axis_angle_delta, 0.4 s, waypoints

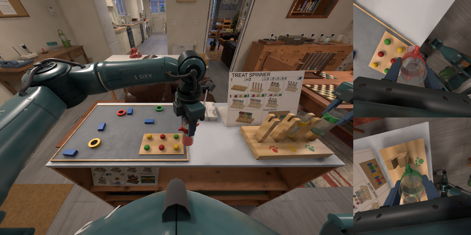R 452 -613 1042, 0 1 -100, -100 -3 0, 46. L 398 -40 1041, -1 -3 -100, -93 -37 2, 46. Base. Camera 113 0 1348, 74 0 -67, 0 -100 0

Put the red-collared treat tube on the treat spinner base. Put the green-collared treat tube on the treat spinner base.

right position: 2.4 0.0 -1.0; rotation: -0.16 -0.29 -0.94 0.5; gripper: 3.7
left position: 0.1 0.1 0.0; rotation: 0.95 0.24 0.20 0.4; gripper: 3.7
base: 0.0 0.0 0.0
